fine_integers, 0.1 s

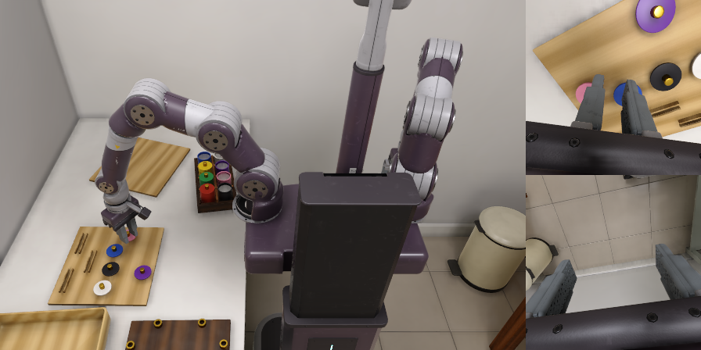R 309 -273 113, 0 0 -100, 0 100 0, 94. L 100 565 90, 0 -1 -100, -81 59 -1, 24. Base. Camera -732 190 1072, 74 -1 -67, -1 -100 1
30906,-27335,11268,2,-31400,-16,9400,9959,56541,8960,14174,-28017,111,2372,0,0,0

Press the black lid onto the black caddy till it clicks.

30887,-27319,11278,2,-31399,-7,9400,5814,59545,8453,14169,-27979,-55,2372,-8,2,2
